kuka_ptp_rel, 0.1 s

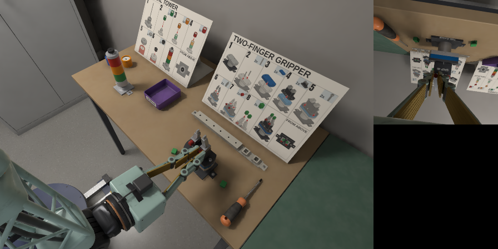R joints 62 59 125 119 79 -3, 643 -521 136, 98 0 -21, 0 100 0, 12. Torso joints 152. Base. Camera 428 -722 687, 40 44 -80, 73 -69 -1

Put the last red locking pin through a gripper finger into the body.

PTP_REL {A1 -0.05, A2 0.01, A3 -0.04, A4 0.04, A5 -0.01, A6 0.03}
GRIP(0.0)
